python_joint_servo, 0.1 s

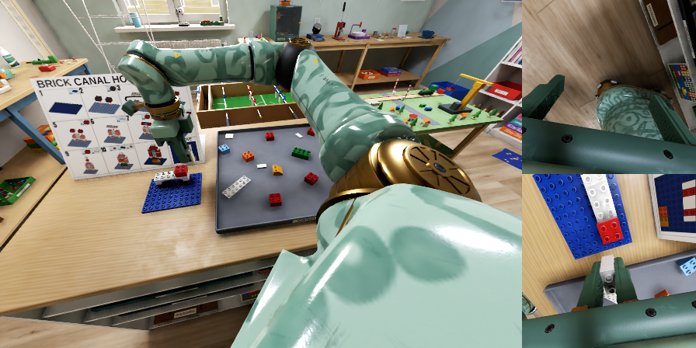R joints 119 49 -99 97 -116 110 -27, 548 -269 920, -2 0 -100, 62 -79 -1, 15. L joints 30 44 -40 121 86 -123 92, 397 239 666, 0 0 -100, 0 -100 0, 110. Torso joints 197. Base. Head -58 46. Camera 175 -68 1230, 37 -59 -72, -85 -53 0
right.servo_j([2.079, 0.861, -1.736, 1.692, -2.026, 1.929, -0.474])
right.gripper.move(0.015)
left.servo_j([0.518, 0.769, -0.692, 2.114, 1.503, -2.149, 1.612])
left.gripper.move(0.110)
torso.move(0.197)
base.move(0.000, 0.000, 0.000)
head.move(-1.012, 0.803)

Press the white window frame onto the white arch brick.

right.servo_j([2.041, 0.683, -1.729, 1.482, -2.009, 1.891, -0.563])
right.gripper.move(0.006)
left.servo_j([0.518, 0.769, -0.691, 2.114, 1.504, -2.148, 1.611])
